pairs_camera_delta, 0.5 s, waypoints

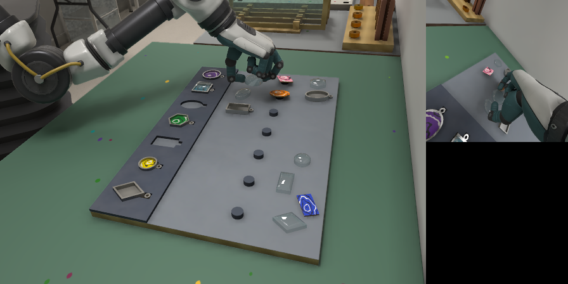R 83 -119 738, 8 81 58, 100 -4 -8, 19, tips 17 23 107, 17 70 108, 7 45 64, -10 42 57, -22 42 51. Base. Camera 380, -8 -81 -59

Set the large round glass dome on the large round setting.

position x=-73 y=-41 z=+67 rotation rx=-0.8 ry=-9.9 rz=-6.9 grip=-15 thumb thumb_x=+0 thumb_y=+2 thumb_z=-1 index index_x=+1 index_y=-4 index_z=-2 middle middle_x=+0 middle_y=+0 middle_z=+0 ring ring_x=+0 ring_y=+0 ring_z=+0 little little_x=+0 little_y=+0 little_z=+0 | base forward=+0 left=+0 turn_left=+0.0
